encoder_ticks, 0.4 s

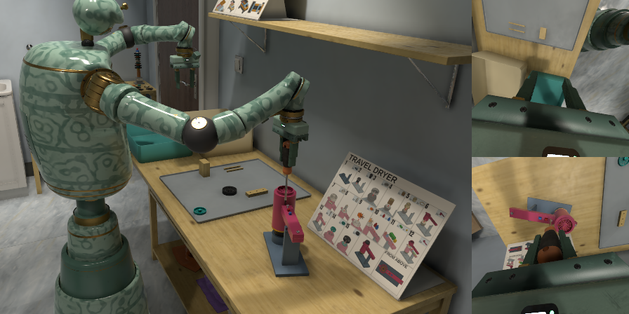R joints 69 57 -41 75 126 -145 -117, 495 -485 321, 0 0 -100, -3 100 0, 33. L joints 111 47 -93 104 144 -118 8, 445 224 391, 0 -1 -100, -100 -1 0, 50. Torso joints 414. Base. Camera -168 -1437 792, 43 82 -38, 89 -45 3
2828,2699,1577,2899,3481,401,719,33,3314,2587,984,3236,3683,709,2134,50,414,0,0,2048

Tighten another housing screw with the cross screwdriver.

2828,2678,1588,2867,3458,407,695,23,3314,2587,984,3237,3683,709,2134,50,414,0,0,2048
